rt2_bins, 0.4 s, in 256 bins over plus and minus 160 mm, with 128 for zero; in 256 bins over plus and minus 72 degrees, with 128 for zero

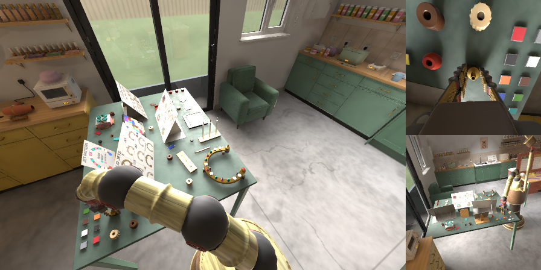R 514 516 27, 1 1 -100, -15 99 0, 32. Base. Camera 52 166 949, 64 -29 -72, -41 -91 1

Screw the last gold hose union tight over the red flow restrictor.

0 128 128 170 128 128 128 254 128 128 128
